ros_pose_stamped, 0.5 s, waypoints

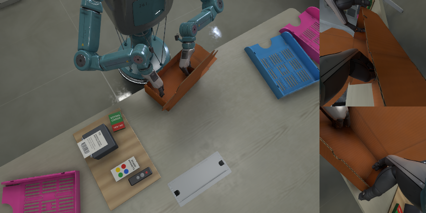R 522 -218 808, -13 -17 -98, 95 27 -17, 89, tips 17 -4 124, 21 99 126, 6 101 126. L 536 5 768, 41 21 -89, -53 85 -5, 0, tips 13 -39 124, 19 -50 124, 3 -52 125. Base. Camera 902 -425 1744, -28 18 -94, 55 84 0
right_pose: {position: {x: 0.5219, y: -0.2182, z: 0.8081}, orientation: {x: 0.595, y: 0.796, z: -0.109, w: 0.002}}
right_gripper: {position: 0.0894}
right_thumb: {thumb_x: 0.0166, thumb_y: -0.0045, thumb_z: 0.1241}
right_index: {index_x: 0.0213, index_y: 0.0992, index_z: 0.1256}
right_middle: {middle_x: 0.0058, middle_y: 0.1007, middle_z: 0.1256}
left_pose: {position: {x: 0.5365, y: 0.0046, z: 0.7681}, orientation: {x: -0.271, y: 0.933, z: 0.042, w: 0.234}}
left_gripper: {position: 0.0000}
left_thumb: {thumb_x: 0.0128, thumb_y: -0.0387, thumb_z: 0.1241}
left_index: {index_x: 0.0190, index_y: -0.0497, index_z: 0.1243}
left_middle: {middle_x: 0.0032, middle_y: -0.0518, middle_z: 0.1249}
base: {forward: 0.0000, left: 0.0000, turn_left: 0.000}

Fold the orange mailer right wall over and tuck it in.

right_pose: {position: {x: 0.5251, y: -0.2273, z: 0.8014}, orientation: {x: 0.600, y: 0.792, z: -0.112, w: 0.001}}
right_gripper: {position: 0.0880}
right_thumb: {thumb_x: 0.0170, thumb_y: -0.0037, thumb_z: 0.1244}
right_index: {index_x: 0.0212, index_y: 0.0992, index_z: 0.1256}
right_middle: {middle_x: 0.0031, middle_y: 0.1002, middle_z: 0.1257}
left_pose: {position: {x: 0.5353, y: 0.0078, z: 0.7520}, orientation: {x: -0.268, y: 0.935, z: 0.053, w: 0.225}}
left_thumb: {thumb_x: 0.0189, thumb_y: -0.0690, thumb_z: 0.1098}
left_index: {index_x: 0.0198, index_y: -0.0338, index_z: 0.1161}
left_middle: {middle_x: 0.0046, middle_y: -0.0417, middle_z: 0.1195}
